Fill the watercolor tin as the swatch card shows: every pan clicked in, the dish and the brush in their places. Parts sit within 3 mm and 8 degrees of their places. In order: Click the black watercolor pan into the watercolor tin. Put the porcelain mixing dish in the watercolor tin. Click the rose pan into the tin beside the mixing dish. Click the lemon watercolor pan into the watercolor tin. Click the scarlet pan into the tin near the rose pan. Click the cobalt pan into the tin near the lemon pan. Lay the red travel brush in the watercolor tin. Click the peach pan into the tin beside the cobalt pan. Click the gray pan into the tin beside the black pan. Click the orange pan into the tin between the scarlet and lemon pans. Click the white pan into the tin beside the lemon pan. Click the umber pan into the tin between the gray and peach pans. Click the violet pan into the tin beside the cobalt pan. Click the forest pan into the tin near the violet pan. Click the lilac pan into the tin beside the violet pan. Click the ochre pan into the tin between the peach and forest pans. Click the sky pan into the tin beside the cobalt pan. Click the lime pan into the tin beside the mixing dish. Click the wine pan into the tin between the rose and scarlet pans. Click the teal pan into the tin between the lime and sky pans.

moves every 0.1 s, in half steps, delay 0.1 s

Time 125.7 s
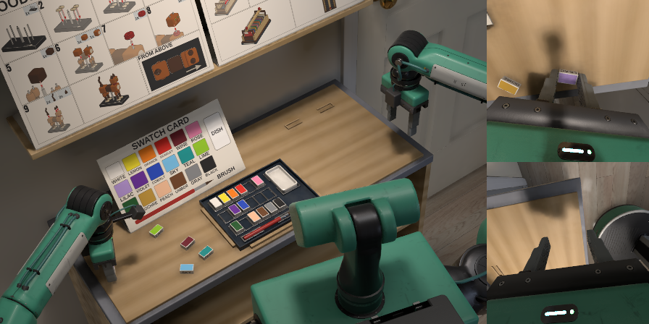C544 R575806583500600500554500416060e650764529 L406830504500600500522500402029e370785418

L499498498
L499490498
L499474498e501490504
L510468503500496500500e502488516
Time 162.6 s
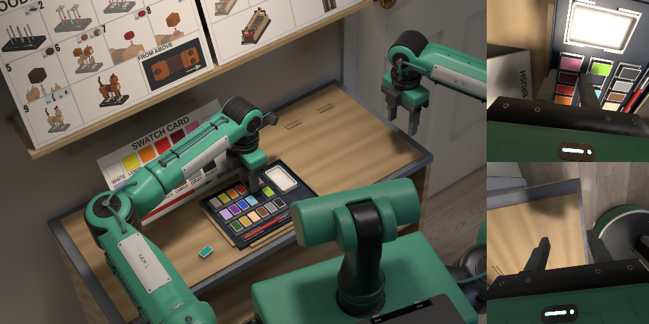C544 R575806583500600500554500416060e650763529 L484828562500600499553499415035e416782497

L496470489500512500500
L490486478500524500509
L482492466500532500500
L475496454500534500500
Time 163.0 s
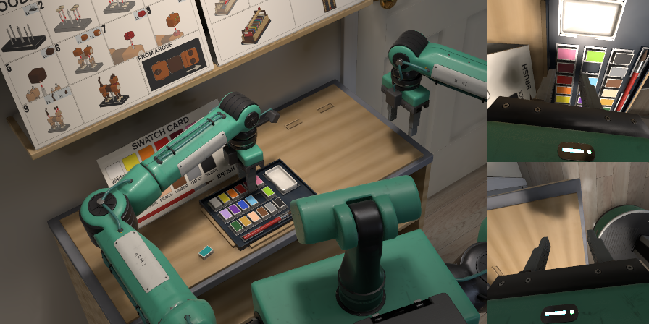C544 R575806583500600500554500416060e650763529 L482823559500600500542500409044e415778496

L472498446500536500500
L472498444500536500500
L472498444500536500500
L472500444500536500500
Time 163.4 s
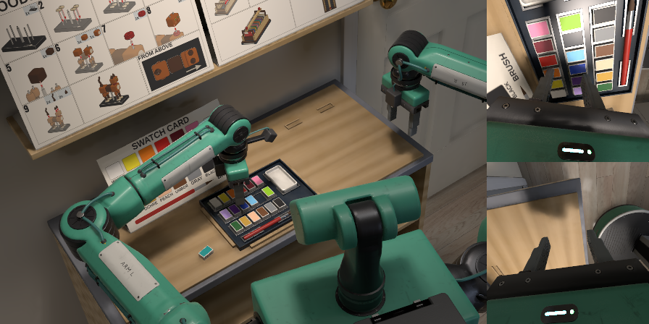C544 R575806583500600500554500416060e650763529 L475823547500600500513500401044e404780487

L472502444498536501500e464500466
L470502445497536499500
L470500447499536498500
L472500446500536500500
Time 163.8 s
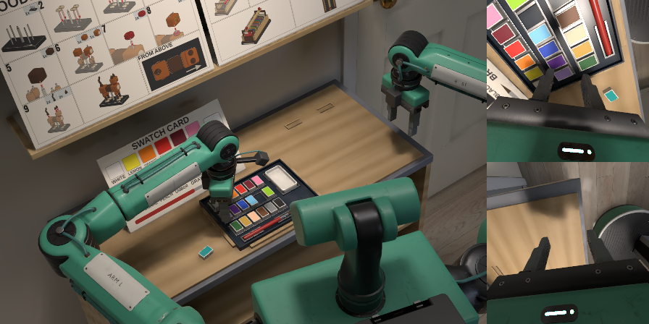C544 R575806583500600500554500416060e650763529 L470823536500600500488500401044e397780481

L472504444500536500500
L472504444500536500500
L472504444498536501500
L472504446498536501500
